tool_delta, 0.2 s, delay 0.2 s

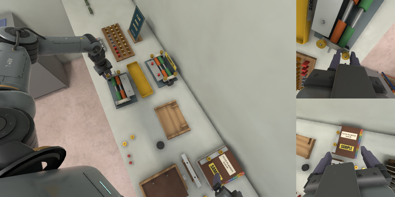R 338 701 -127, 38 82 43, 75 0 -66, 94. L -270 825 486, 0 100 0, -75 0 -66, 32. Base. Head 42 69. Camera 903, 0 93 36, 100 0 0

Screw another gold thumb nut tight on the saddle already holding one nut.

R500500500 L500500500499500399500 B500500500
